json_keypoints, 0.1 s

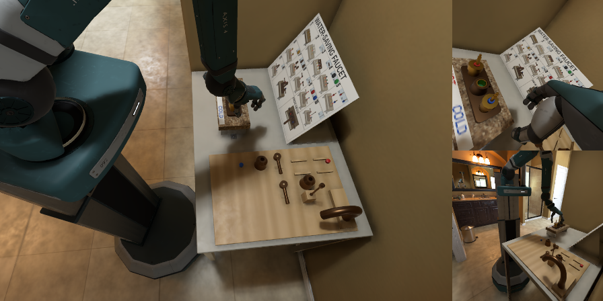R 366 349 157, 0 1 -100, 69 72 0, 50, tips 15 14 124, 24 80 125, 7 79 125. Base. Camera 408 -139 772, -10 46 -88, 97 26 2
{"arm": {"points": [366.3, 348.5, 276.5, 341.6, 323.9, 156.4, 390.2, 374.8, 156.6], "thumb": [15.4, 14.0, 124.5], "index": [23.8, 79.7, 125.2], "middle": [6.8, 79.1, 125.0]}, "base": [0.0, 0.0, 0.000]}

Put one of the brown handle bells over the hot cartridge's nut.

{"arm": {"points": [399.8, 307.7, 250.8, 372.8, 285.5, 130.7, 426.7, 330.8, 130.9], "thumb": [15.5, 13.6, 124.5]}}
